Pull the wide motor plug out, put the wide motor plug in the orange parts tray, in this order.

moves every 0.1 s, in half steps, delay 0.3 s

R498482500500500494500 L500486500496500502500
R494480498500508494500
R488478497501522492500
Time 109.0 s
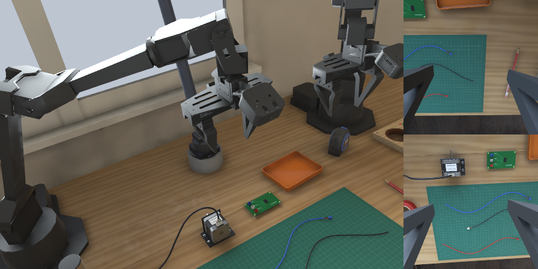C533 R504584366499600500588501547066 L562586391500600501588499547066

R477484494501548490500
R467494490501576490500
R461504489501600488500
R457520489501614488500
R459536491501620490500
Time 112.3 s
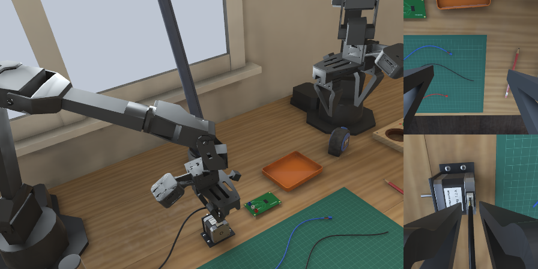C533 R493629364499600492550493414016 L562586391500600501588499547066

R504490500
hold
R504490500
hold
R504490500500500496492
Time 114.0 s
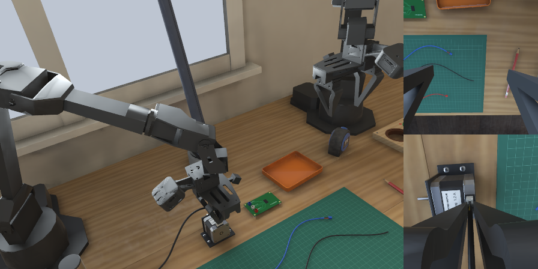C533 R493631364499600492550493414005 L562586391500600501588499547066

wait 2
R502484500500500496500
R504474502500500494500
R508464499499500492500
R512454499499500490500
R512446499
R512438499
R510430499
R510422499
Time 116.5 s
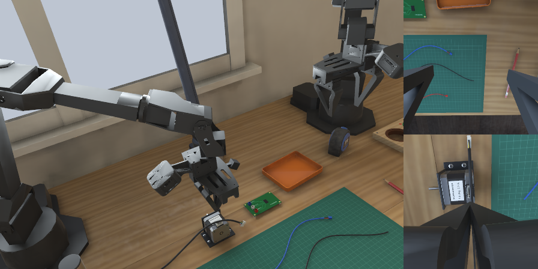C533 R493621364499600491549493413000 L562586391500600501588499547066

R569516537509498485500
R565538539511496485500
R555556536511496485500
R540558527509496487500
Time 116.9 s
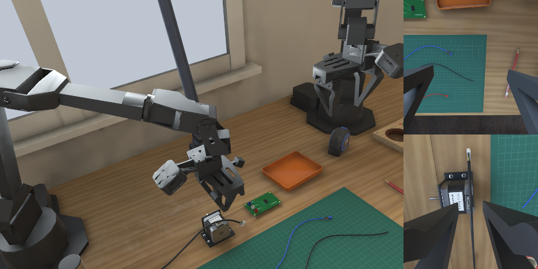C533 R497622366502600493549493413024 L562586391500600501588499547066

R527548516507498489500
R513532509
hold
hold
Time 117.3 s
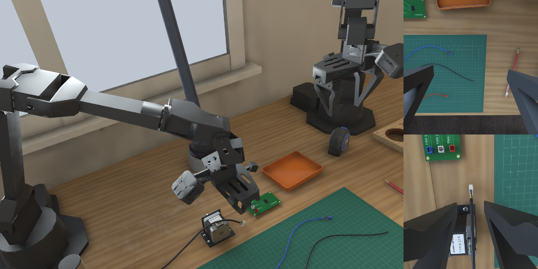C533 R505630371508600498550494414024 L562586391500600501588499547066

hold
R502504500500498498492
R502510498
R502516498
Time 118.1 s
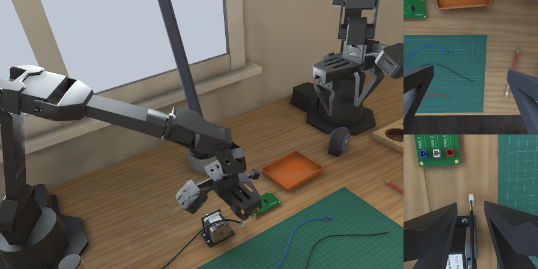C533 R506635371510599499551494414024 L562586391500600501588499547066

R502522498
R502518500
R500514500
R500512500
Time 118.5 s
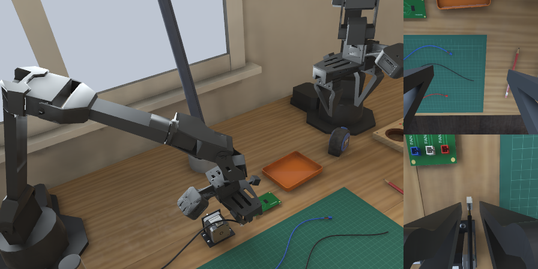C533 R506639371510600500551495414016 L562586391500600501588499547066

R502508502500498498500
R504500502500498496500
R506492502
R504488502
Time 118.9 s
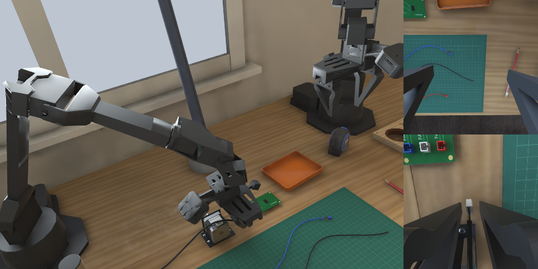C533 R506642371510600500551495414016 L562586391500600501588499547066

R504488502
hold
hold
R504488502500500496484
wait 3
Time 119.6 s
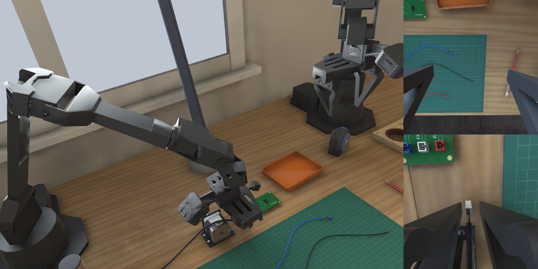C533 R506642371510600500551495414015 L562586391500600501588499547066

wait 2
R510464503500500494500
R516442503499500490500
R520424504
R525406508499502488500
R527392512
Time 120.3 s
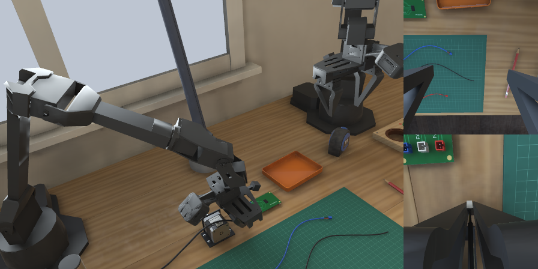C533 R506643371510600500551495414004 L562586391500600501588499547066

R527390514
R523406512
hold
hold
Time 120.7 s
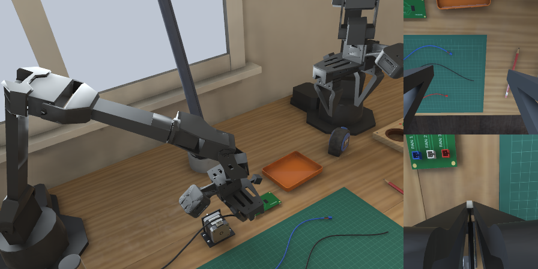C533 R507637372509600499550495414004 L562586391500600501588499547066

R512448503
R512452503
R517466511501498490500
R524476522503494492500
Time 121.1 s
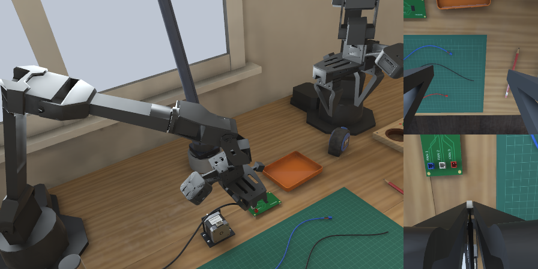C533 R508631373509600499550494414004 L562586391500600501588499547066

R537472543507488489500
R551468566513482487500
R569466591517476481500
R584466608520472476500
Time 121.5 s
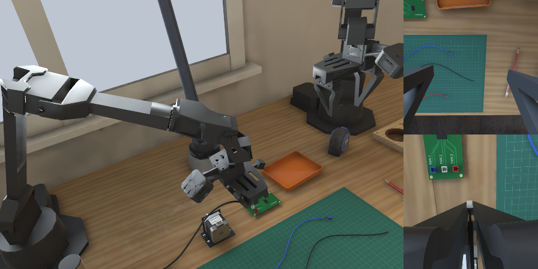C533 R510630374511599500551494414004 L562586391500600501588499547066

R593472619522470472500
R598480625524470472500
R596494629524470472500
R592508627522470474500
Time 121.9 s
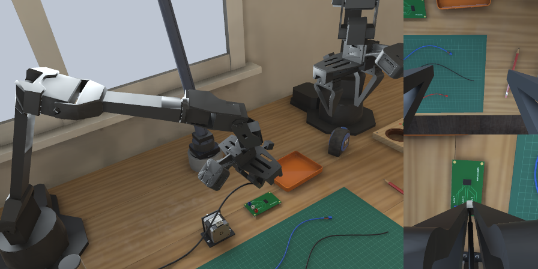C533 R519627387518598509561496421004 L562586391500600501588499547066

R581524616518474477500
R567534597515482483500
R551534570509490487500
R535524545
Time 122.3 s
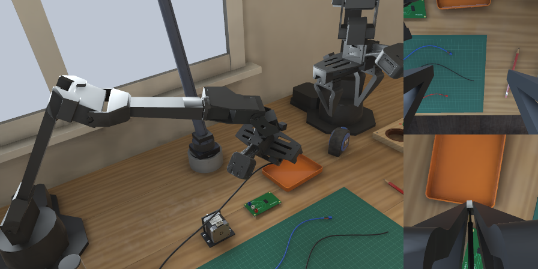C533 R533628405527593524573497432004 L562586391500600501588499547066

R522508526
R515494515
R511486509504500494500
R511482507
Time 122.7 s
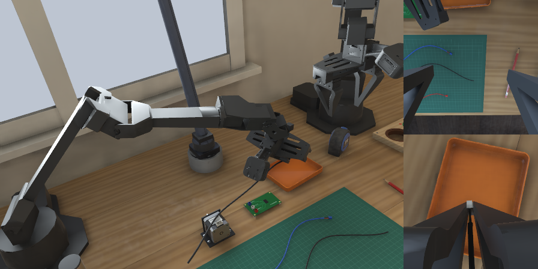C533 R540636415529591530577496436004 L562586391500600501588499547066

hold
hold
hold
hold
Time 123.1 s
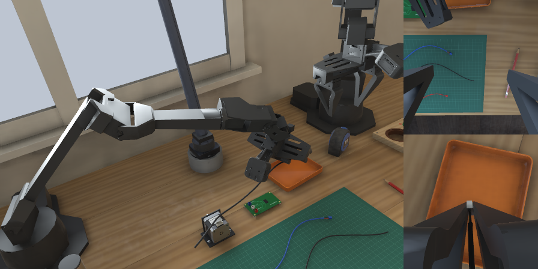C533 R541637416530591530577496436004 L562586391500600501588499547066

hold
hold
hold
hold
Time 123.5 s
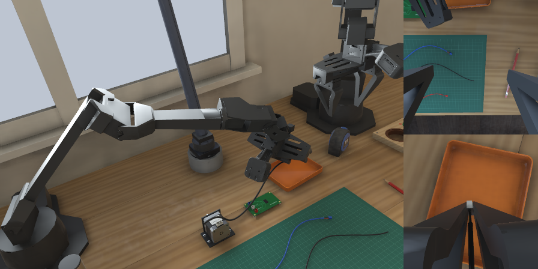C533 R541637416530591530577496436004 L562586391500600501588499547066

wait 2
R504502500500500498500
R502520498498498500500
R500534498
R500536500
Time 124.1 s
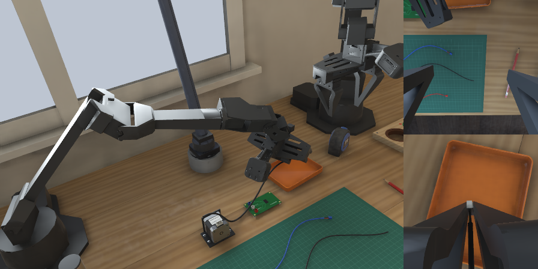C533 R541637416530591530577496436004 L562586391500600501588499547066

R502528500
R502518502
R504502504
R506488504502500496500
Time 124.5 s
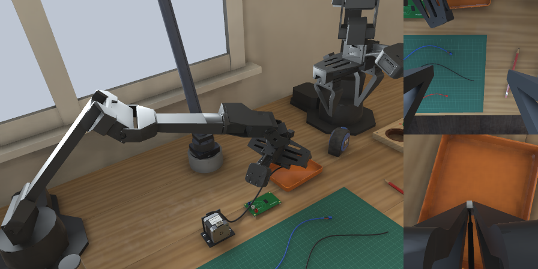C533 R540642416529591529577496436004 L562586391500600501588499547066

R504486502
hold
hold
R504486502502500496518
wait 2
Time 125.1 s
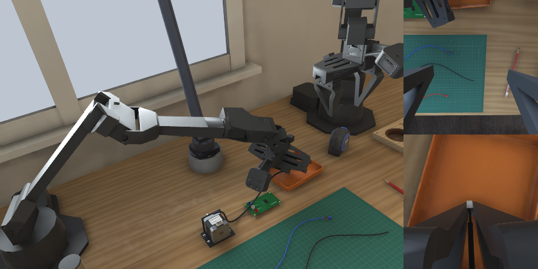C533 R540645416529591529577496436004 L562586391500600501588499547066

hold
hold
hold
R504466502
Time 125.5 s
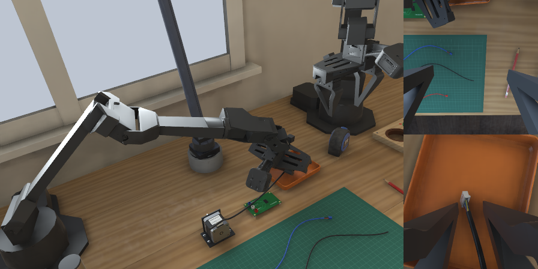C533 R541645416530591529577496436022 L562586391500600501588499547066

R510430501500500494500
R506400498499500492514
R499376492499502492500
R487350483501502490525
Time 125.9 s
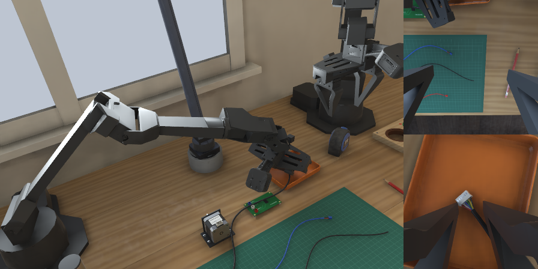C533 R540645416529591529577496436022 L562586391500600501588499547066

R474324472
R459324461503500488521
R453342457
R457370463503500490500
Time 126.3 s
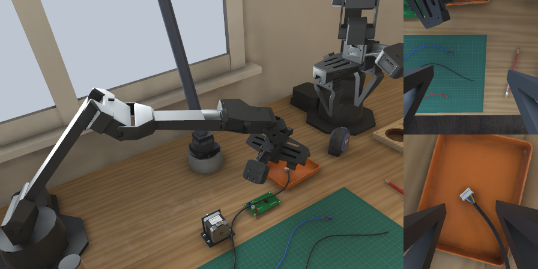C533 R538637414527592528577497436049 L562586391500600501588499547066

R472400478
hold
hold
hold
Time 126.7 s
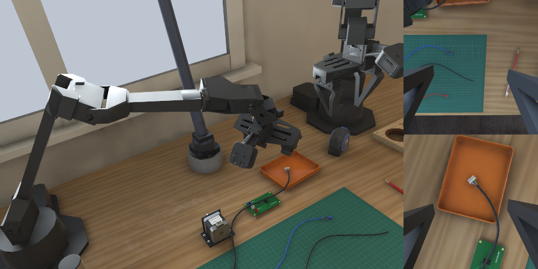C533 R531621408528592528577496436066 L562586391500600501588499547066

hold
hold
hold
hold
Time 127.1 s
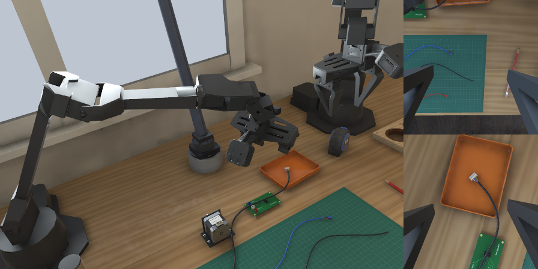C533 R530620408528592528577496436066 L562586391500600501588499547066

hold
hold
hold
hold
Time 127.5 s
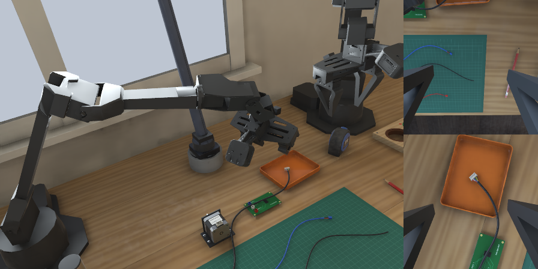C533 R530620408528592528577496436066 L562586391500600501588499547066

hold
hold
hold
hold
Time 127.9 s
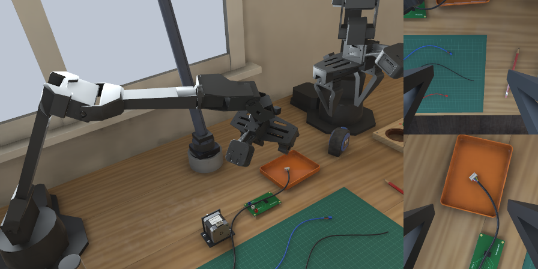C533 R530620408528592528577496436066 L562586391500600501588499547066

done
